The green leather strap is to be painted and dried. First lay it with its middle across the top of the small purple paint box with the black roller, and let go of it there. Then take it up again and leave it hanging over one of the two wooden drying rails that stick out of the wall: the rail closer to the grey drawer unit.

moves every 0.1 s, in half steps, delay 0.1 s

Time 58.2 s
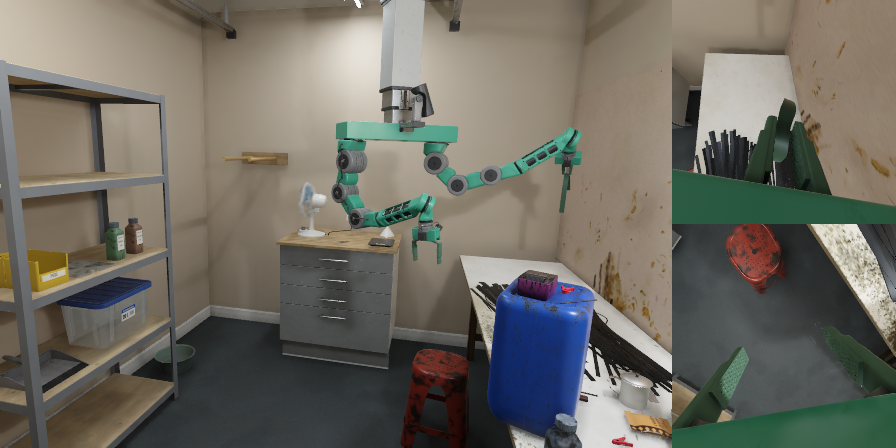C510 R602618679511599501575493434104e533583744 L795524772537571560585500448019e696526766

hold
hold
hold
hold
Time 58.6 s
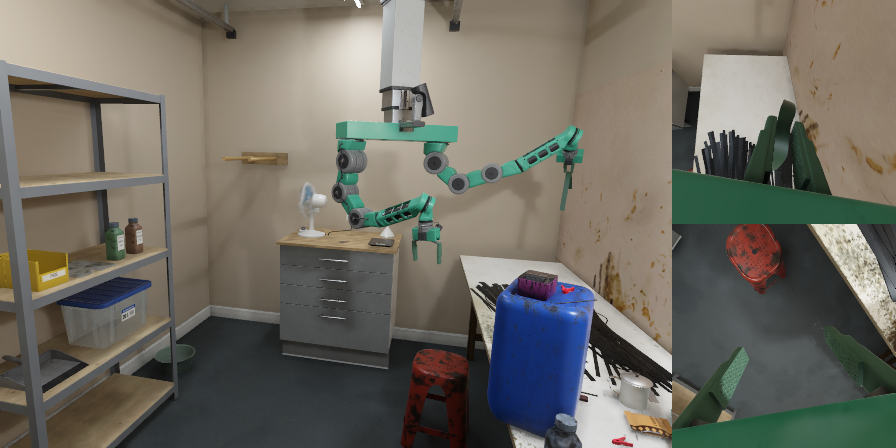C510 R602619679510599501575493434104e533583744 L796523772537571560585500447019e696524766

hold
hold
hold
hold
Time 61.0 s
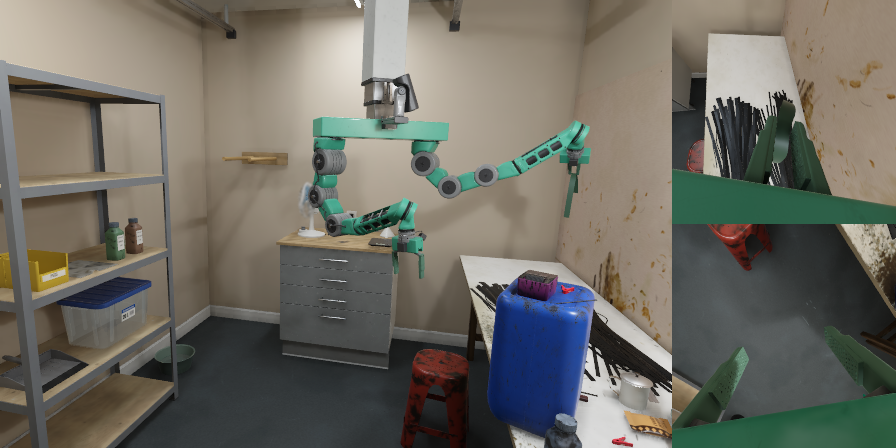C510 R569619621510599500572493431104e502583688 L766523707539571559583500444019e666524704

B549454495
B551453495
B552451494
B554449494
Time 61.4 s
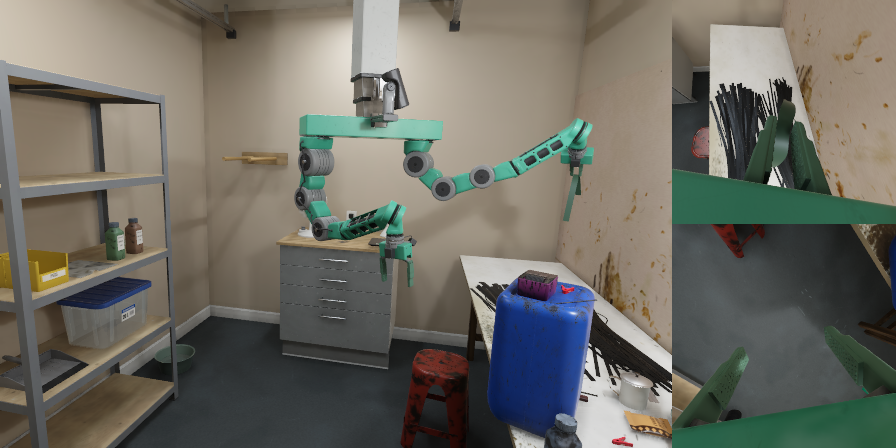C510 R554619595511599500571493430104e488583664 L752522678540571558582500443019e652524677

B555448494
B556447495
B556447494
B557446494
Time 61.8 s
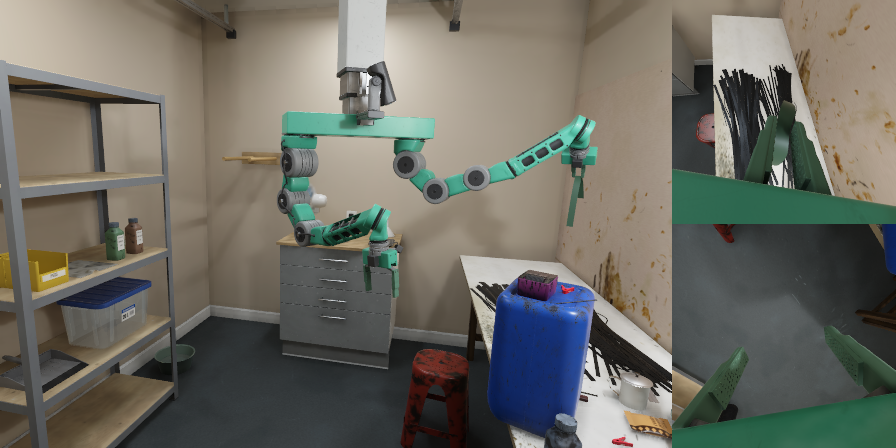C510 R536619568511599500570493429104e472583637 L736523647541571557581500442019e636524647

B558446494
B559445494
B558445494
B558445494
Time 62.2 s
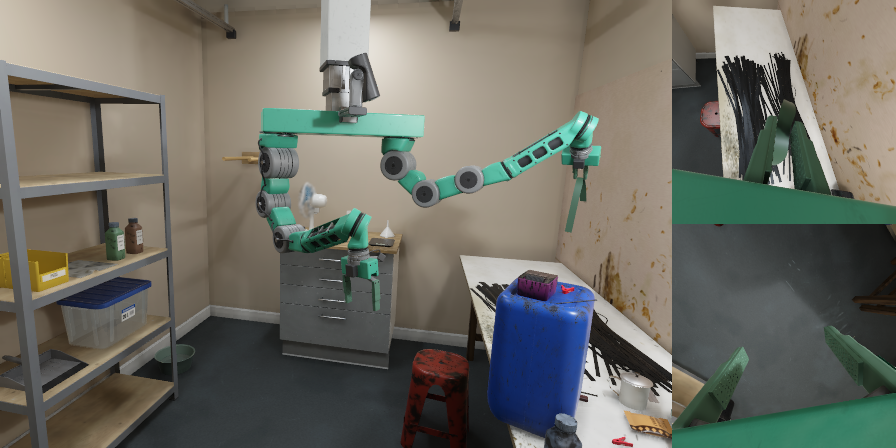C510 R518618539511599500569493428104e455583609 L719523615542571557580500440019e619524617

B558446494
B558446494
B557446494
B556447494
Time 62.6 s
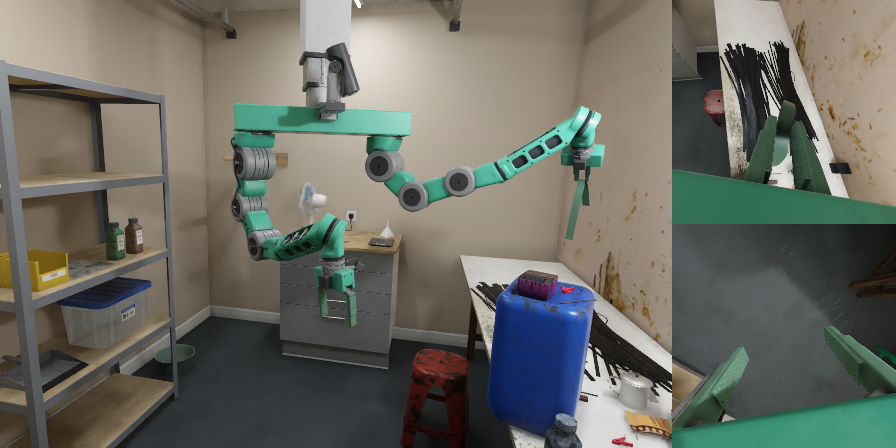C510 R499619510511599500568493427104e437583582 L701522583543571556579500439019e602524587

B556447494
B554449494
B553450495
B552452495
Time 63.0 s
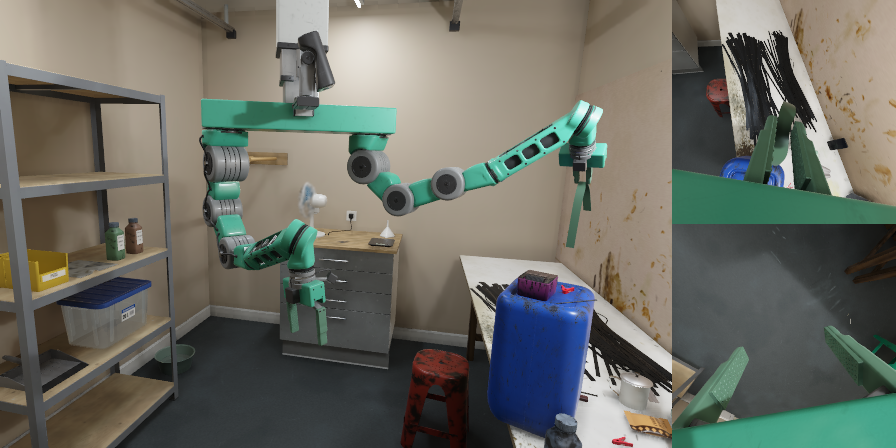C510 R481618484510599499566493426104e420583557 L684523553544571555578500438019e585524559

B552452495
B549454495
B548455495
B545457495
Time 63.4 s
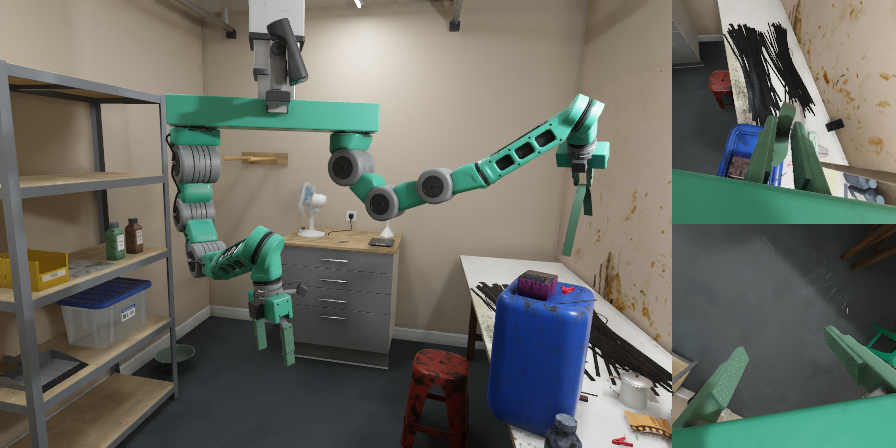C510 R466618463510599499566493425104e408583539 L670523529545571555578500437019e572524539

B543459495
B541461496
B539464496
B537466496
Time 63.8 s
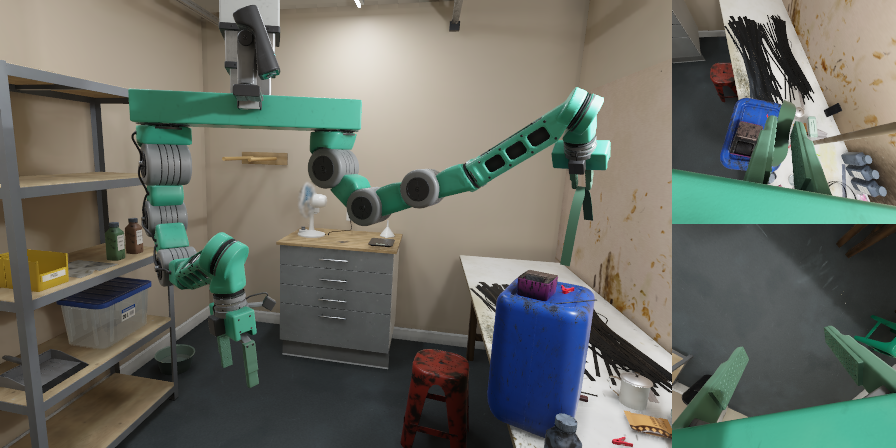C510 R449619440511599499564493424104e390583514 L654523504545571554577500436019e555524512

B534468496
B532470497
B529472497
B526475497
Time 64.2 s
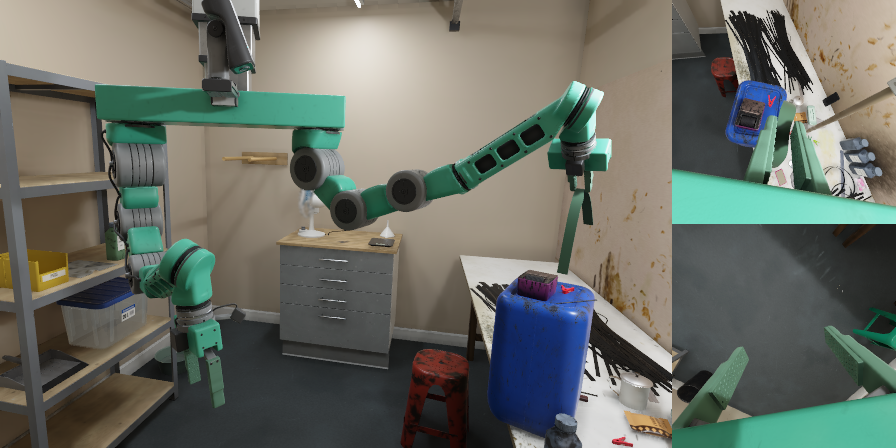C510 R437618425510599499564493423104e379583500 L643523486546571554576500435019e544524496

B524478497
B521481498
B518484499
B515486499
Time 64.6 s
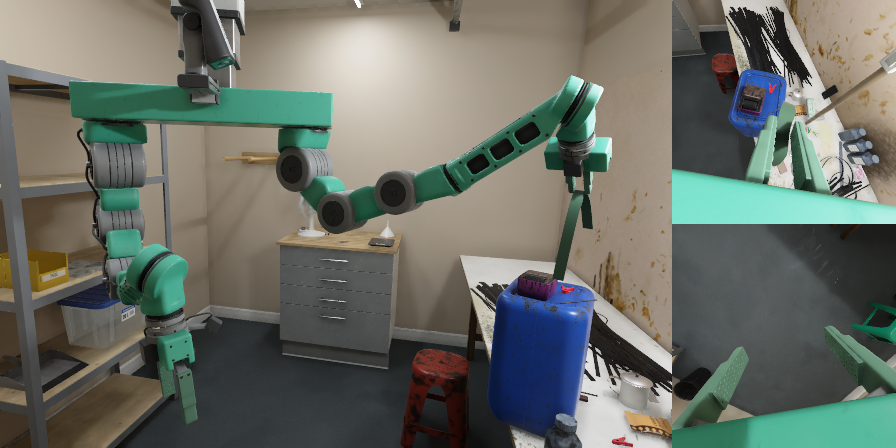C510 R430618415510599499563493423104e372583490 L636523475546571553576500434019e537524485

B511489499
B508492499
B505495499
hold
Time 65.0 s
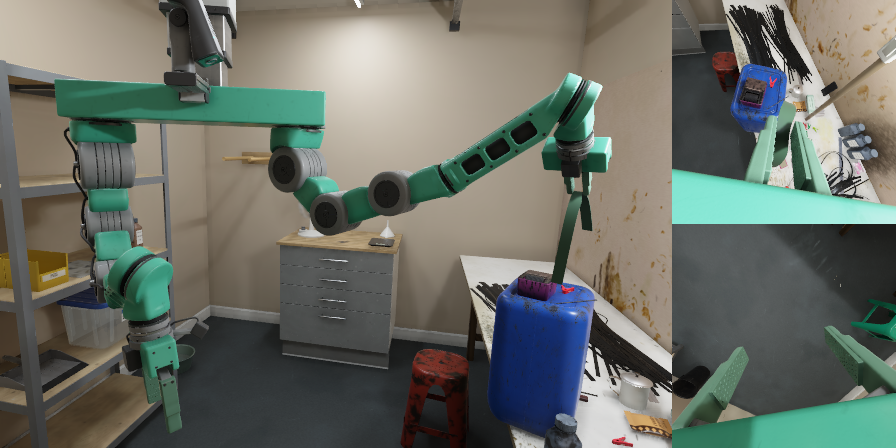C510 R426619411510599499563493423104e369583486 L633523470546571553575500434019e534524480

hold
hold
hold
hold
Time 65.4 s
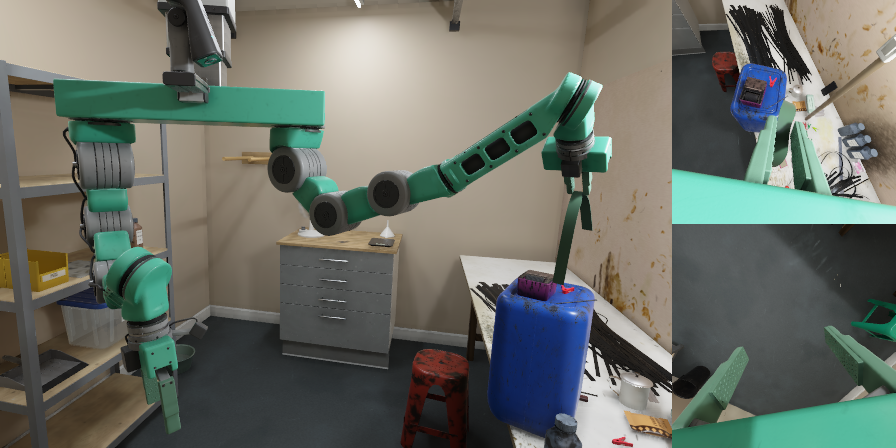C510 R426619411511599499563493423104e369583486 L633523470546571553575500434019e534524480

hold
hold
hold
hold
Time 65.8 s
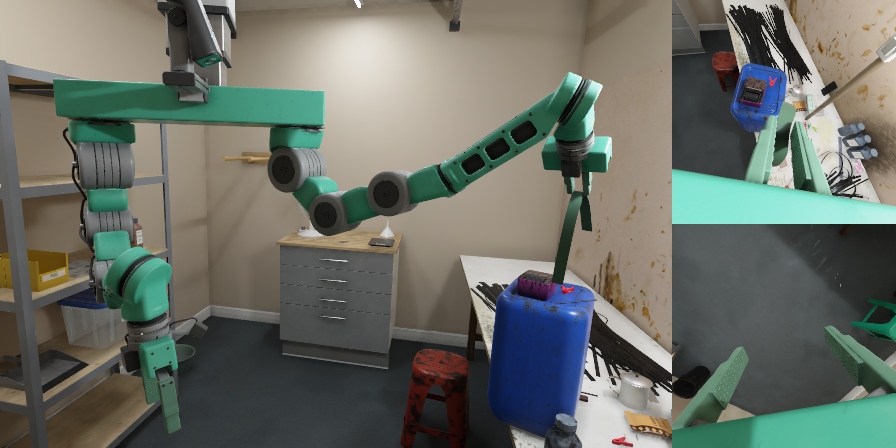C510 R426619410510599499563493423104e369583486 L633523470546571553575500434019e534524480

hold
hold
hold
hold
hold
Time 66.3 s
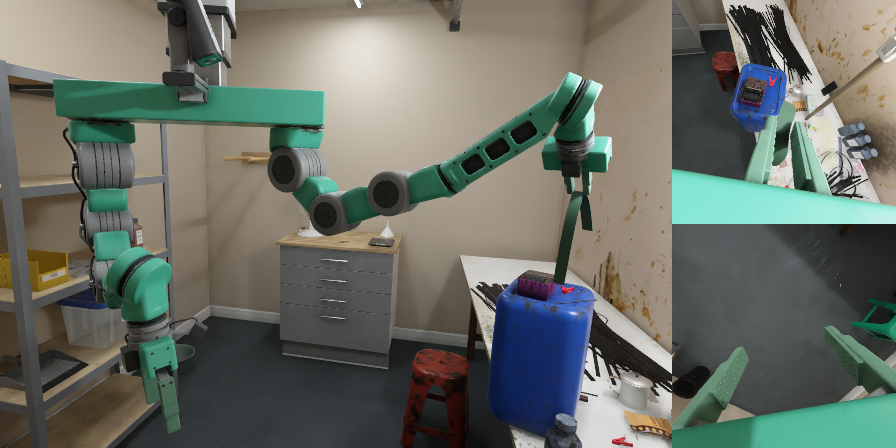C510 R426619410510599499563493423104e369583486 L633523470546571553575500434019e534524480

hold
hold
hold
hold
L494508513
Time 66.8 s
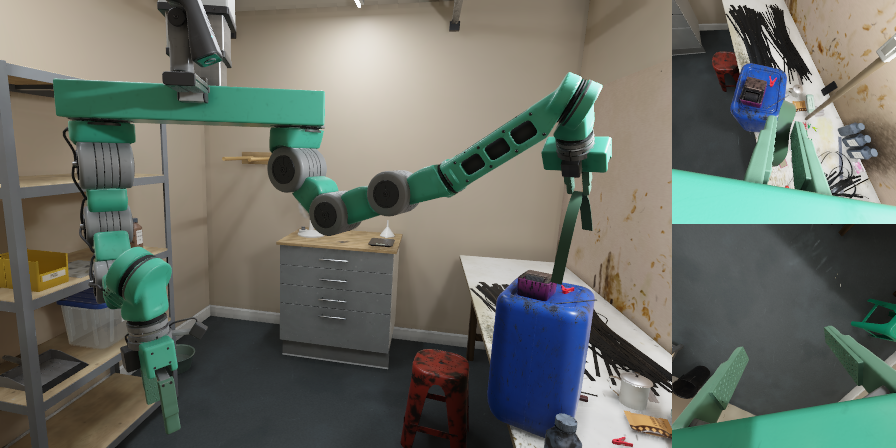C510 R426619410510599499563493423104e369583486 L633523470546571553575500434019e534524480

L489520529
L483534548
L479542560500498500500
L476548572
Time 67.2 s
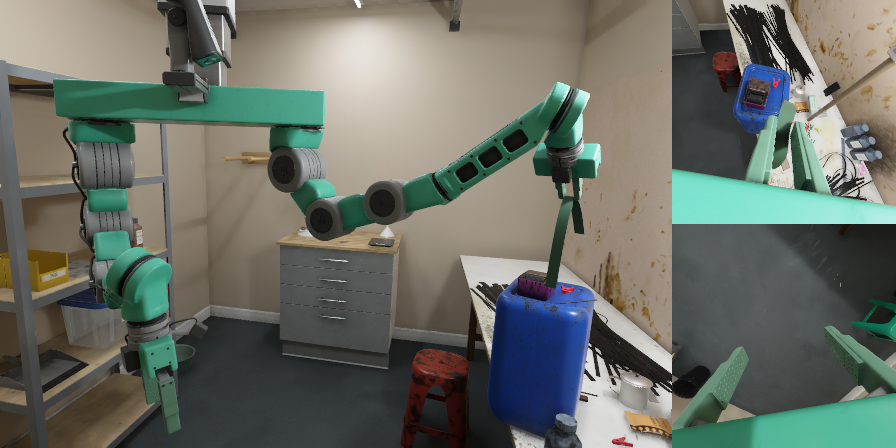C510 R426619410510599499563493423104e369583486 L630528478547571553575500434019e531533485

L473556582
L479558584
L489560585502498500500
L507562585
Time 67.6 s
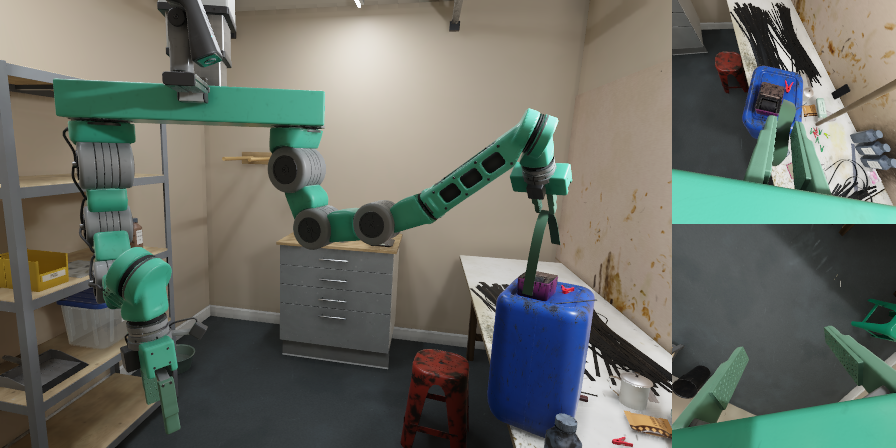C510 R426619410510599499563493423104e369583486 L626539494546571553576500435019e525547493

L521562581
L538562577500498502500
L550558572
L557558569
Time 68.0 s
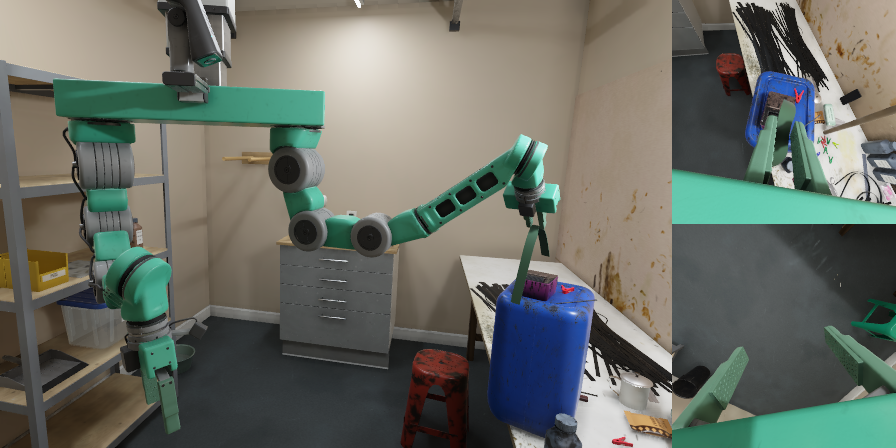C510 R426619410511599499563493423104e369583486 L632550508545571554577500436019e526554500

L559556569
L559556567
L559554569
L559554569
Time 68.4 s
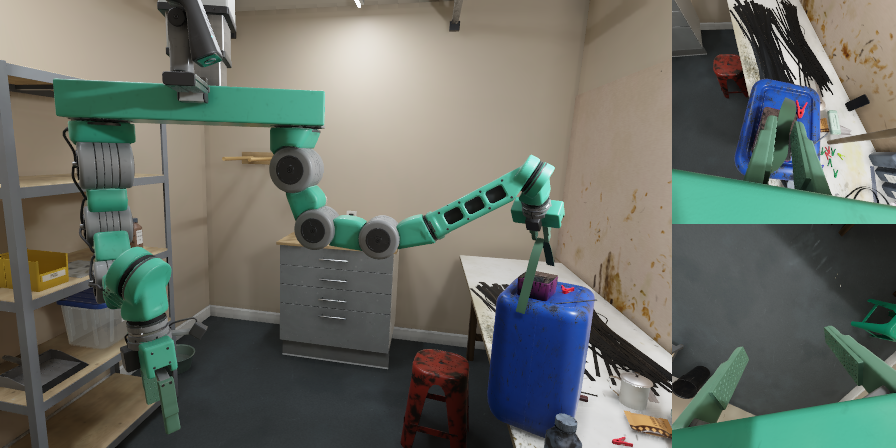C510 R426619410511599499563493423104e369583486 L643561522545571554577501436019e531555505

L559552571
L557552567
L552550558
L532554536
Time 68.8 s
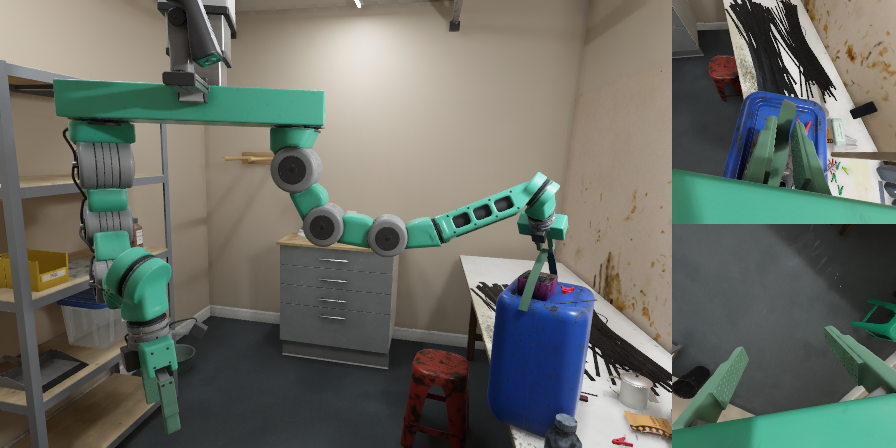C510 R426619411511599499563493423104e369583486 L654571534545571554577501436019e536555510

L513556511
L493550489
L484540480
L484528480
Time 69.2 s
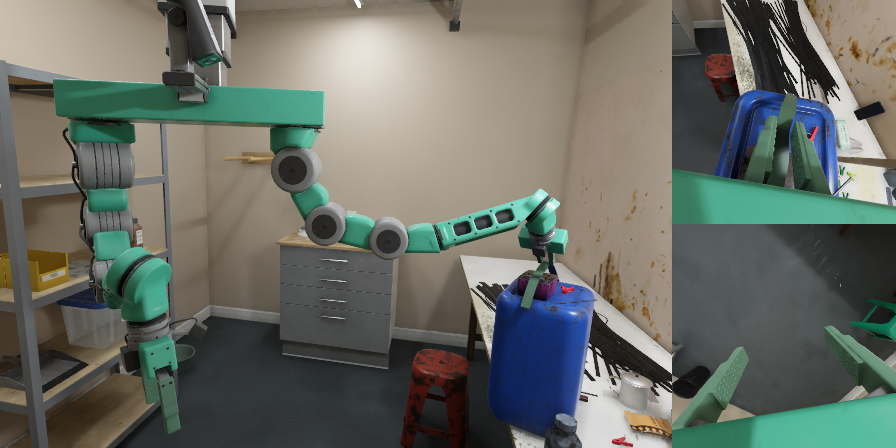C510 R426619410510599499563493423104e369583486 L654580535545571554577500436019e535557511

L488522483
hold
L498504496
hold
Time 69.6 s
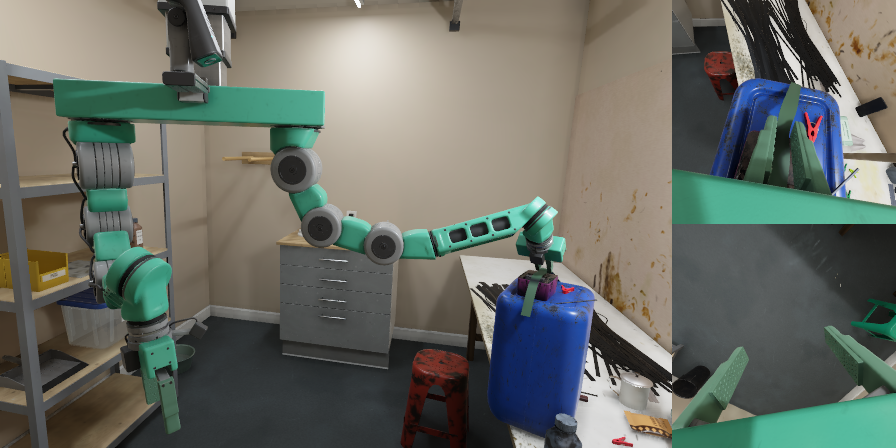C510 R426619410510599499563493423104e369583486 L652584532545571554576500436019e532561510

hold
hold
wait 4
L500500500500500500525
hold
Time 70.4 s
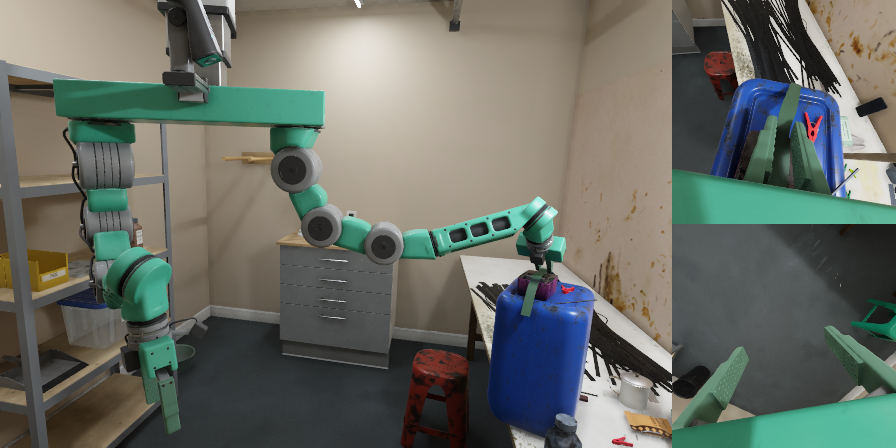C510 R426619410510599499563493423104e369583486 L652584532545571554576500436019e533561510

hold
hold
hold
hold
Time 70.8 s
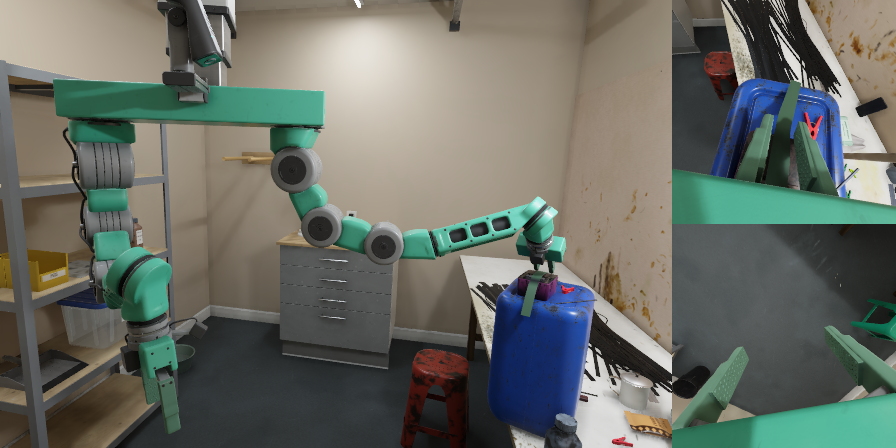C510 R426619410510599499563493423104e369583486 L652584532545571554576500436036e532561510

hold
hold
L500492500
L500478500
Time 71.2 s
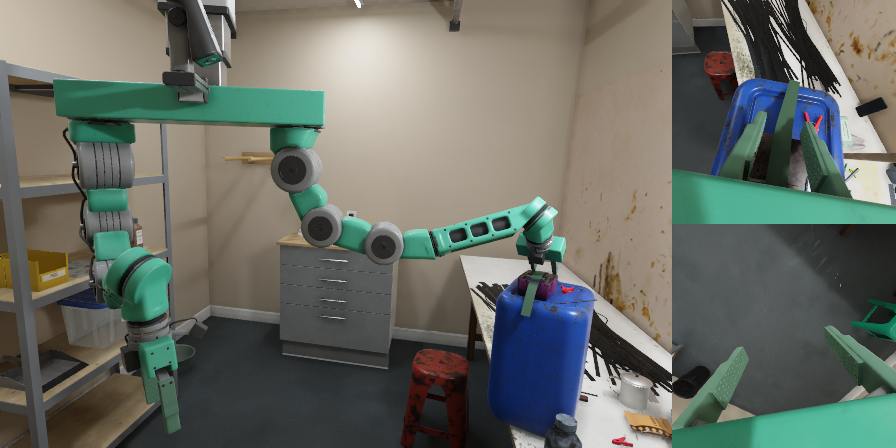C510 R426619410510599499563493423104e369583486 L652584532545571554576500436044e533560510

L498456498
L496440496
L488436485
L479440474
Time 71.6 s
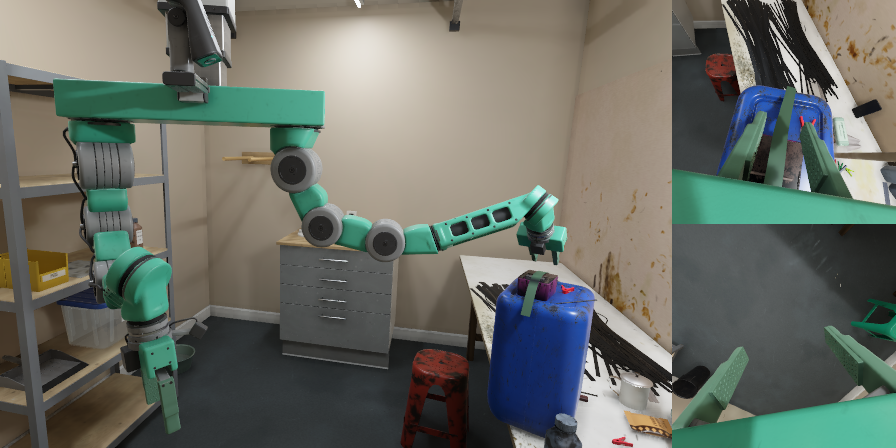C510 R426619411511599499563493423104e369583486 L652573531545571554576500436044e533558509

L472450465500500500500
L470458464
L473466469
L479474474
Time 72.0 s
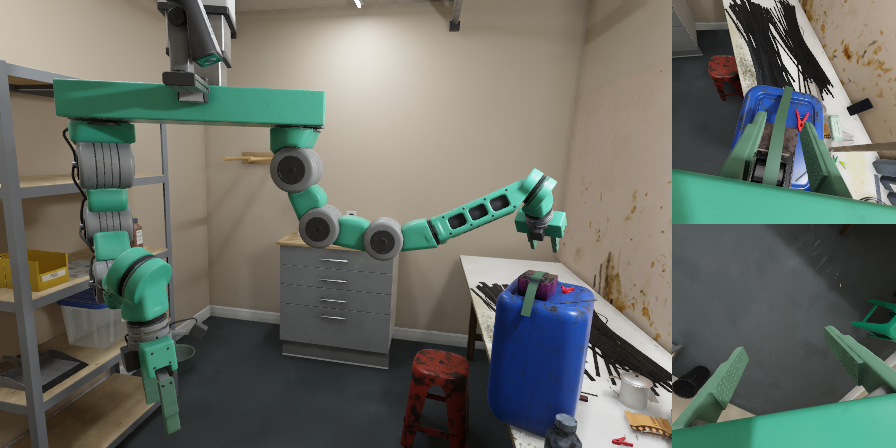C510 R426619410510599499563493423104e369583486 L646565525546571554576500435044e531557507

L484482480
hold
L498498498
hold
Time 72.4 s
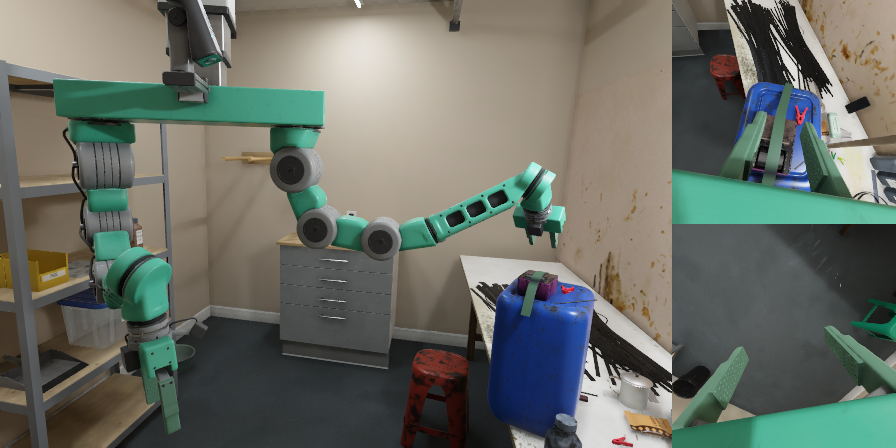C510 R426619410510599499563493423104e369583486 L644563522546571554576500435044e531556506

hold
L502518502500500500491
L506536505
L509556509
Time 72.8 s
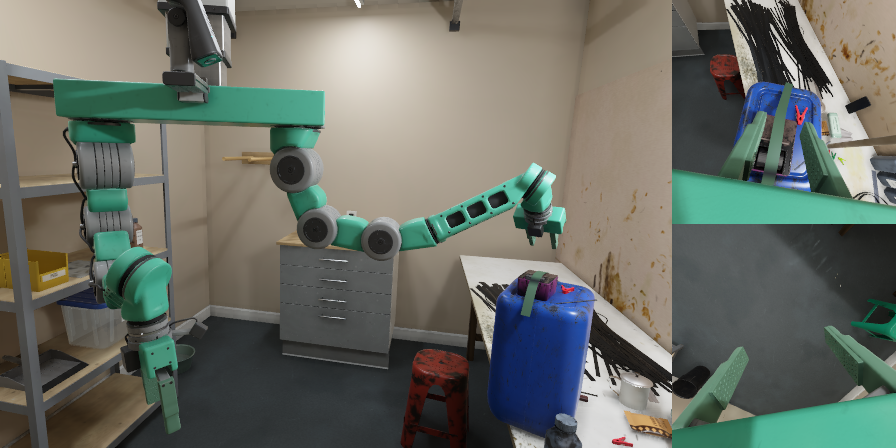C510 R426619410511599499563493423104e369583486 L645565523545571554576500435044e531558506

L511562511
L509564509
L506558505
L504546502
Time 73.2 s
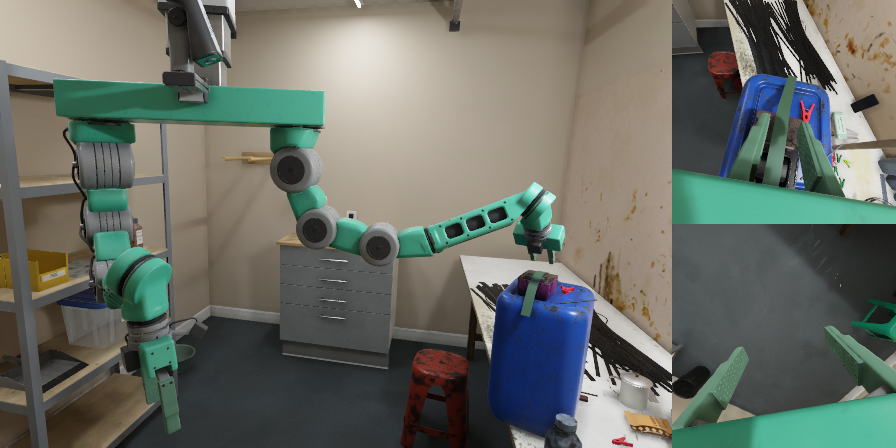C510 R426619410510599499563493423104e369583486 L646577524545571554577500436035e529562507

L502532500
L500518500
hold
L500502500
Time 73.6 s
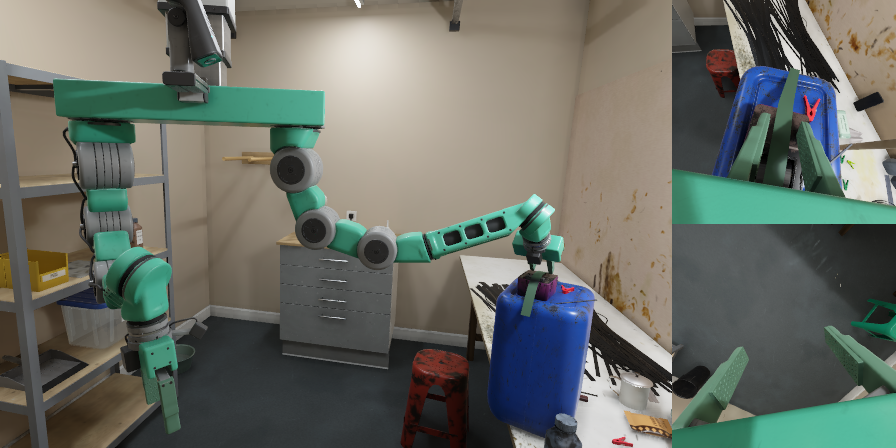C510 R426619410510599499563493423104e369583486 L646582524546571554576500436035e528563507

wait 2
L500502500
L500506500
L500510500
L500514500
L500514500
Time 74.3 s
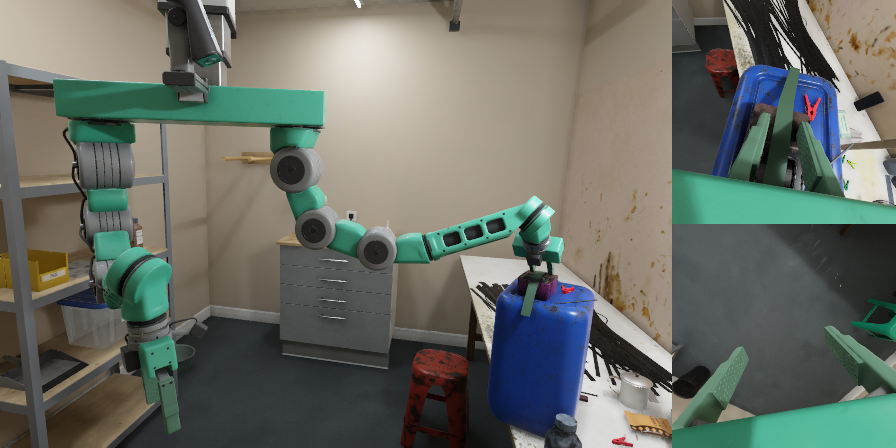C510 R426619410510599499563493423104e369583486 L647583524546571554576500435035e528564507

L500500500
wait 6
L500502502
L500504502500500500482
hold
hold
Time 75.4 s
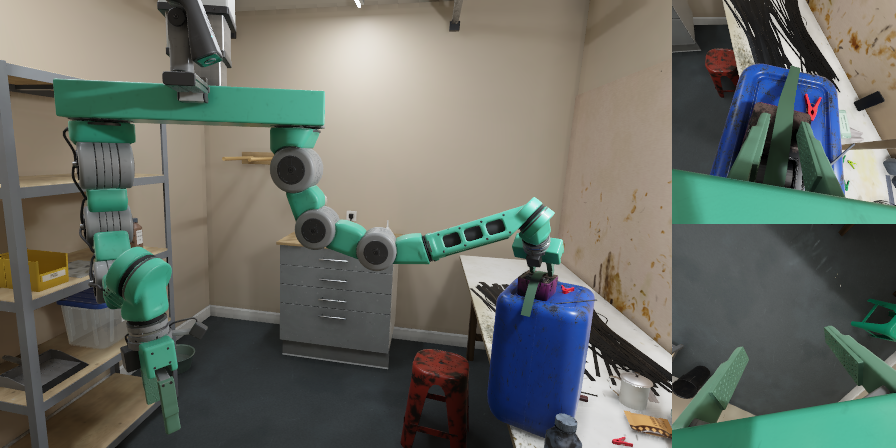C510 R426619410511599499563493423104e369583486 L647583525546571554576500435035e528564507

hold
hold
hold
hold
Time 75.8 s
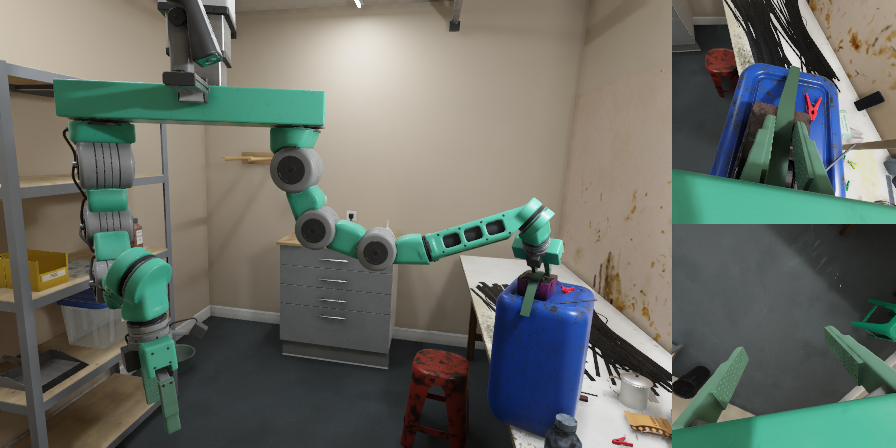C510 R426619410510599499563493423104e369583486 L647584525546571554576500435019e528564507

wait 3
L500484500
L500462500
L500434500
L500418500
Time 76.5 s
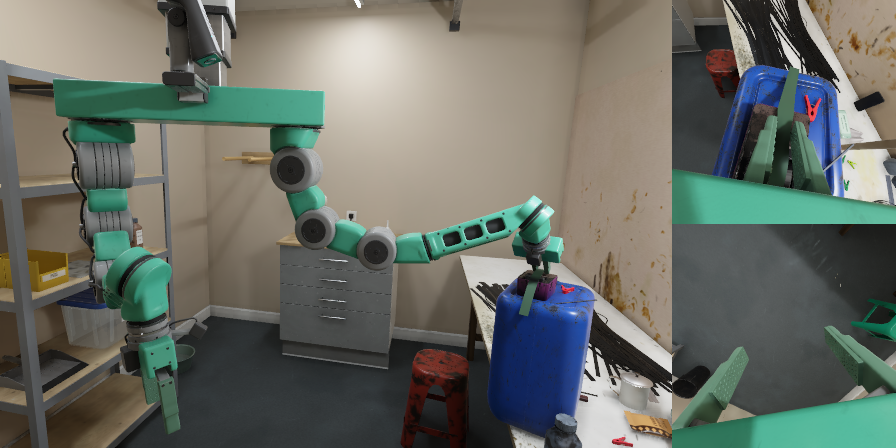C510 R426619410510599499563493423104e369583486 L647579525546571554576500435019e529562507

L500400500
L500386500
L496376502
L488376503500502500500
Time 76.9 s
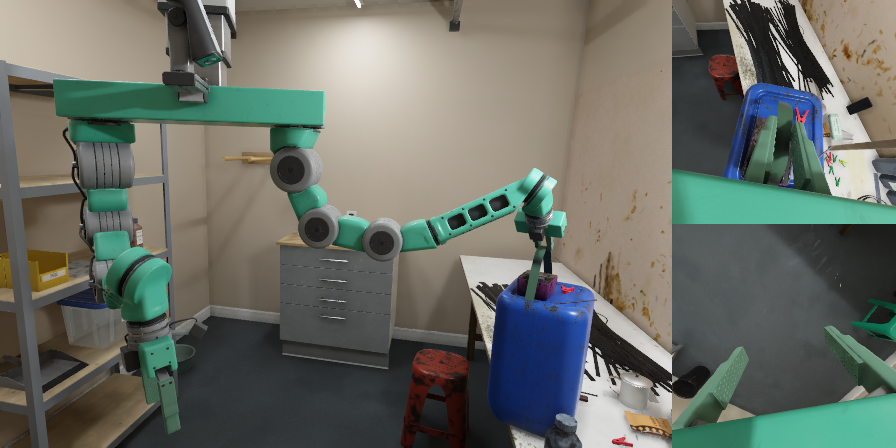C510 R426619410511599499563493423104e369583486 L646560525546571554576500435019e534553506

L477378508502506500500
L467380510502508498500
L456386513502510498500
L448388514502512496500
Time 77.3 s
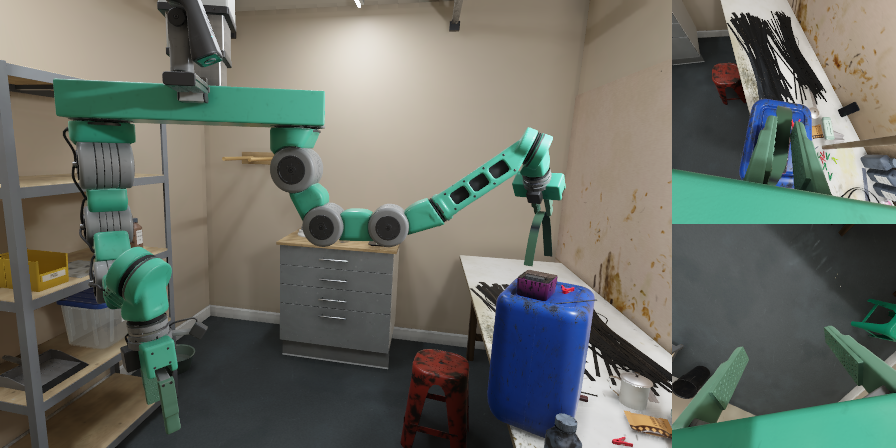C510 R426619410511599499563493423104e369583486 L642537526549570553574500432019e534546507

L444398516502514498500
L442406518502514498500
L444414518504512498500
L450422517504512496500
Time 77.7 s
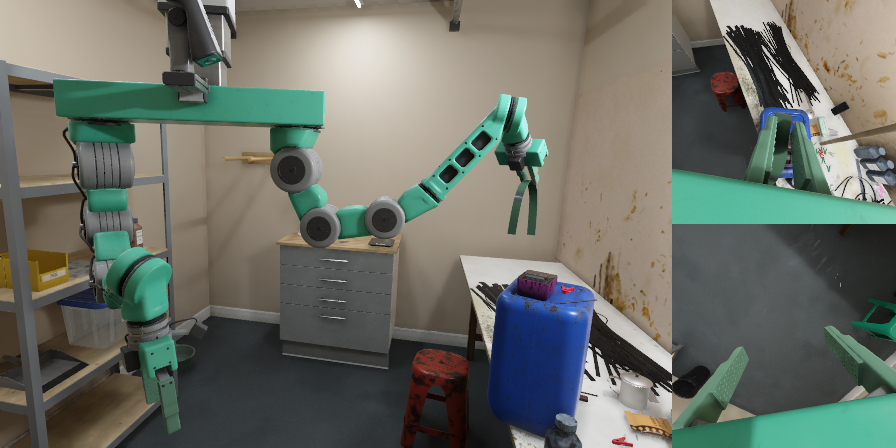C510 R426619410510599499563493423104e369583486 L632519529554568549568500426019e532543508

L456434513502510498500
L462444512502508498500
L471456509502506500500
L477464506500506500500
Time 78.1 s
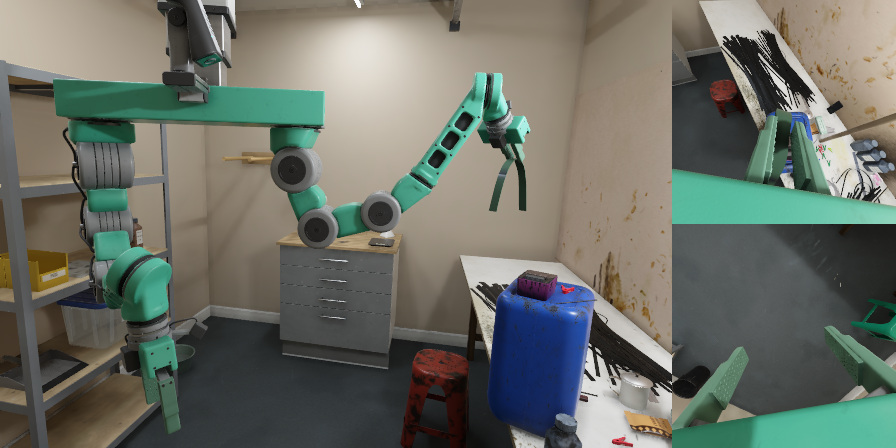C510 R426619410510599499563493423104e369583486 L623505532559566547562500421019e529538510

L488478503
hold
hold
hold
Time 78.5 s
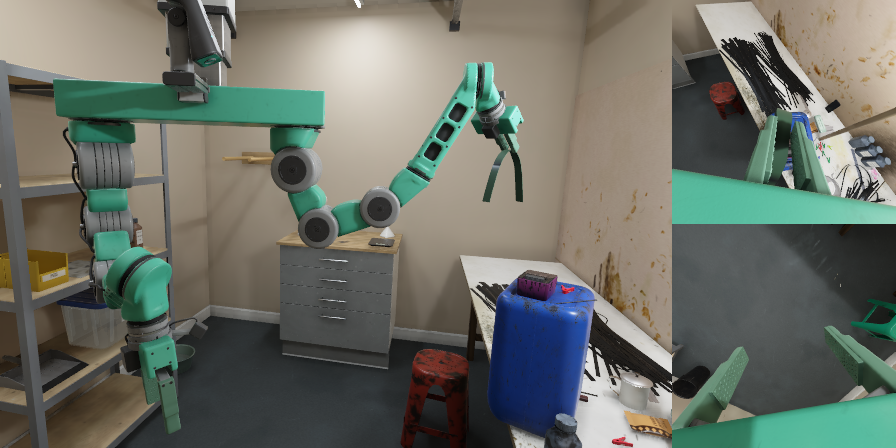C510 R426619410510599499563493423104e369583486 L620501532560566545560500420019e529537511

L500500502
hold
hold
hold
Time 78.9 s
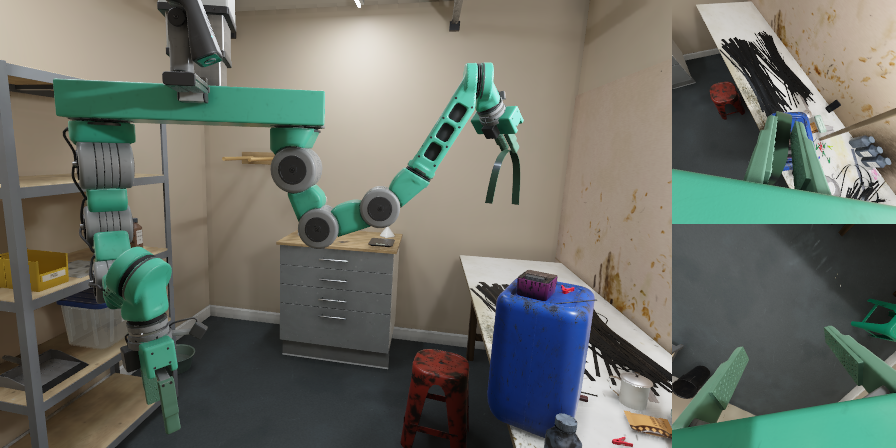C510 R426619410510599499563493423104e369583486 L620501532560566545560500420019e529537511

hold
B500501501
B497504505
B493509511
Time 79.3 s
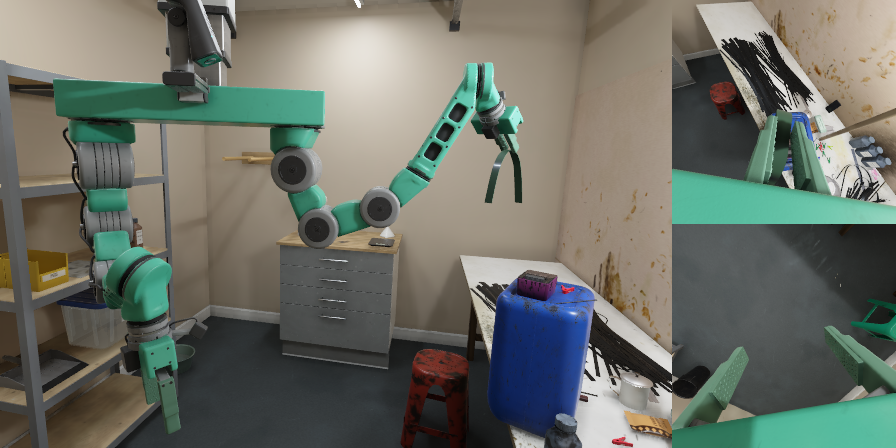C510 R427619410510599499563493423104e370583486 L621501533560566545560500420019e530537512

B488514519
B483520526
B479526534
B475531541
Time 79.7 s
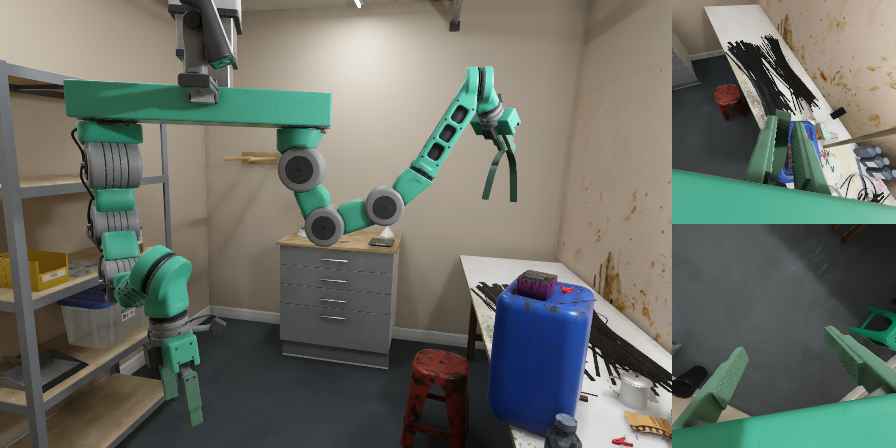C510 R438618417510599500568493427104e378583490 L624501551557566549565500424019e536537527

B471535547
B466539552
B462543558
B460546562
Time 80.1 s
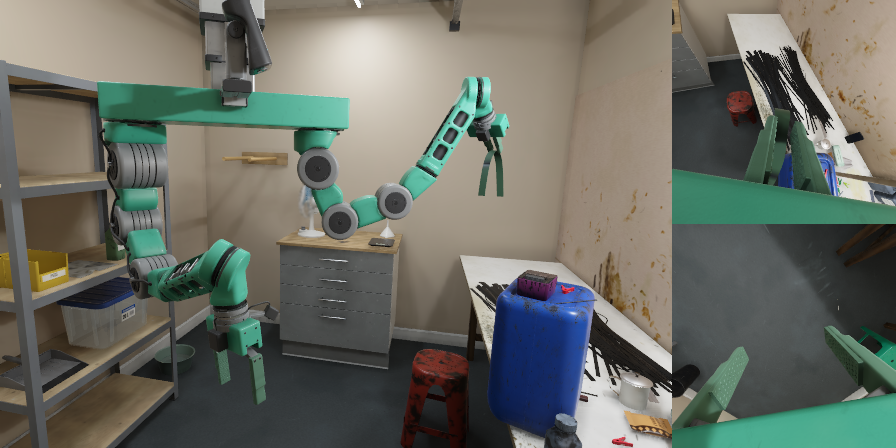C510 R464618436510599501577493437104e395583501 L630501595550566556575500434019e546537560

B457550567
L500498500502500500500 B454552571
B452554574
B451555576
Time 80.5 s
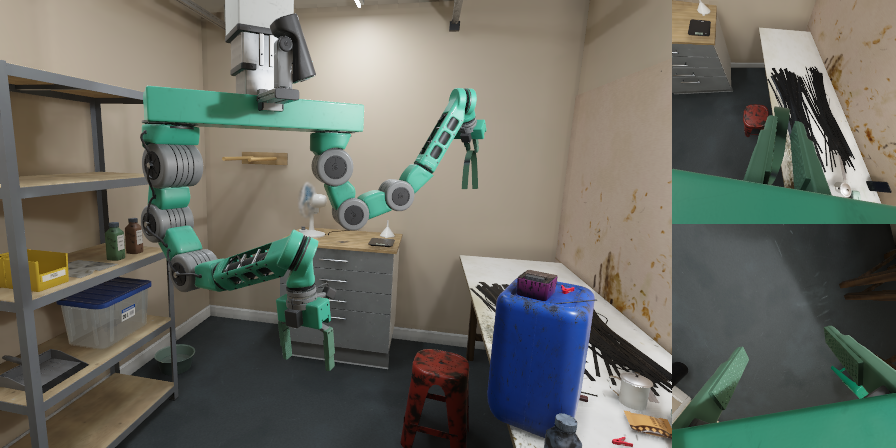C510 R495618468510599503588493453104e415583518 L627501656538566565586500450019e551537607

B450556576
B449558578
B449557578
B450556577
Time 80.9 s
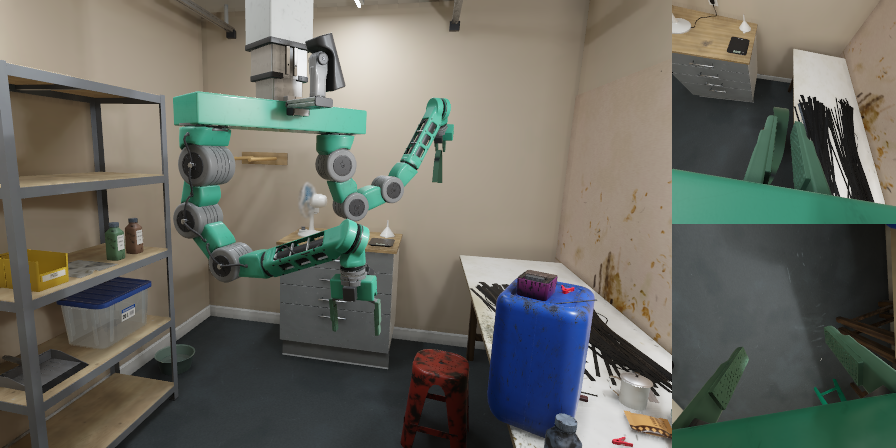C510 R522619512509599505596493474104e433583543 L609501724522566572595500470019e546537659

B450555576
B452554573
B454552570
B458549566
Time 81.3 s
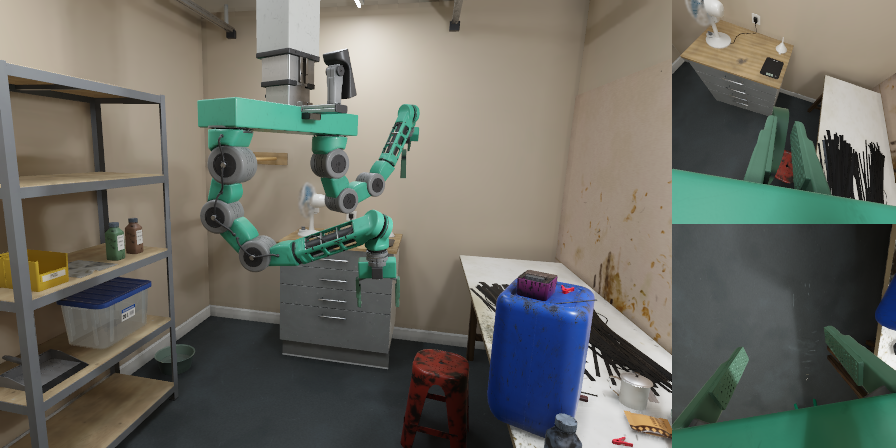C510 R537619552508599507599493492104e442583562 L582501777508566575599500489019e535537695

B460546563
B463542558
B467539552
B471534545
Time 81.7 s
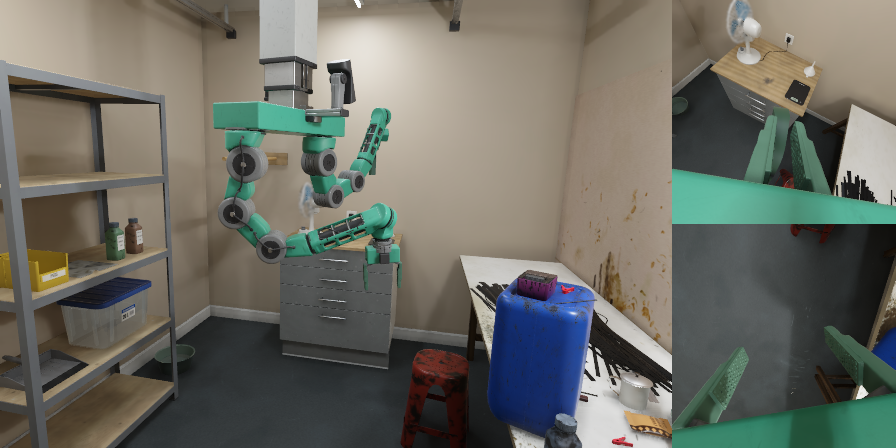C510 R544619598506599508599493512104e449583591 L543501827493566575600500509019e511537741

B476529539
B480525533
B484520526
B489514518
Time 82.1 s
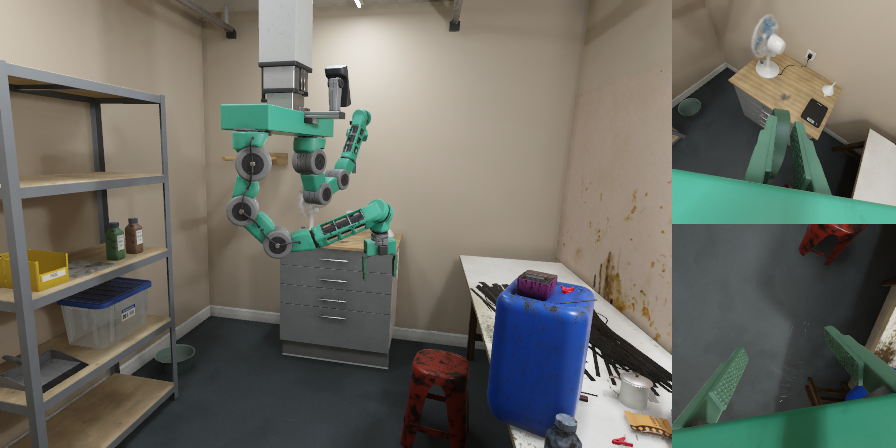C510 R544619622505599509597493523104e451583604 L518501850485566574598500519019e497537759

B494508510
B498504505
B502504505
B506510511
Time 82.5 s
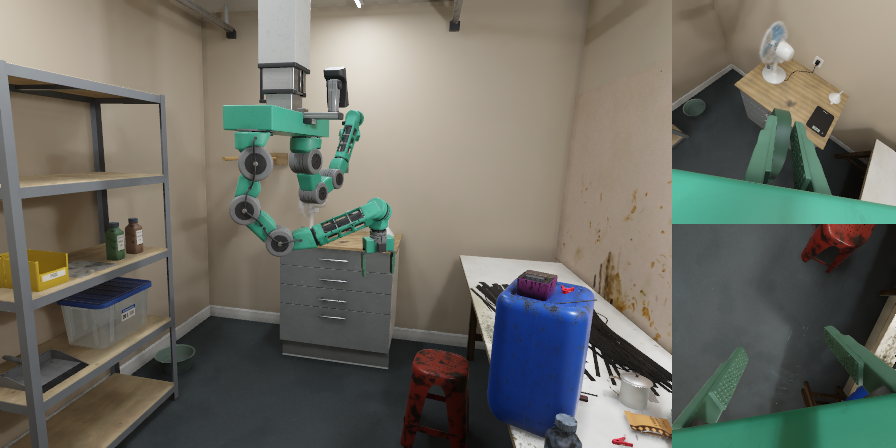C510 R543619628505599509596493526104e451583607 L512501855483566573597500522019e494537763

B509517519
B512525527
B514531533
B517537539
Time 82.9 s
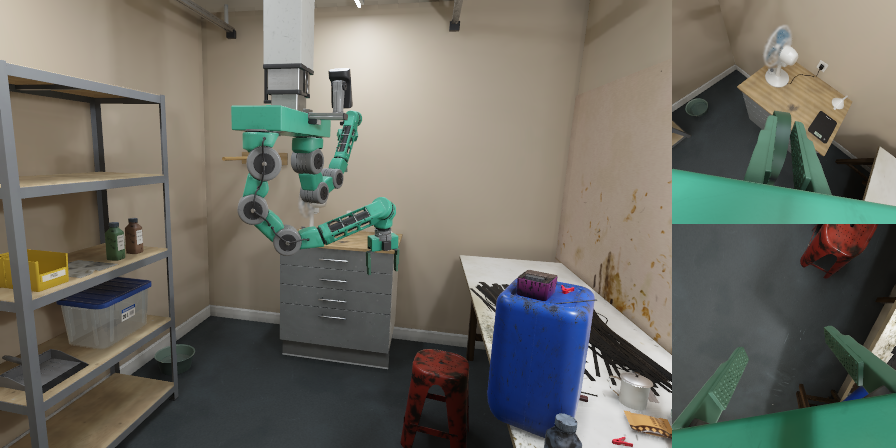C510 R550619637505599509595493530104e458583612 L507501863479566573596500527019e494537770

B520542546
B522547551
B524552556
B525556560
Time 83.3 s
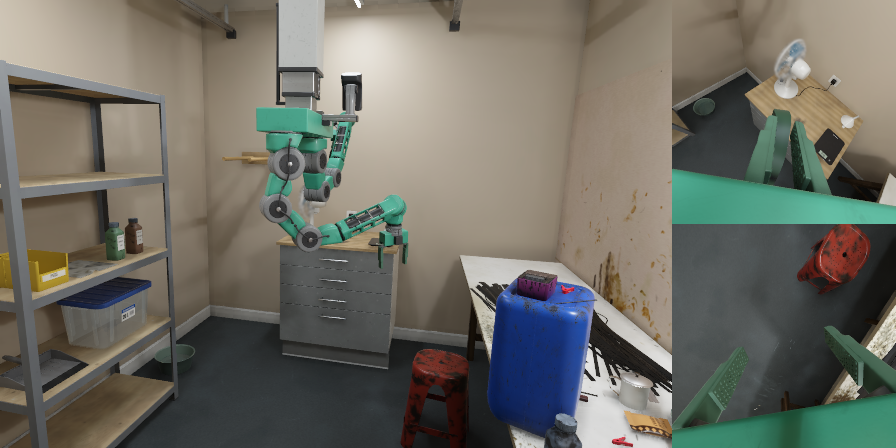C510 R566619669503599510590493544104e482583633 L491501886469566569591500541019e491537795

B527560565
B528563567
B529566571
B530568573
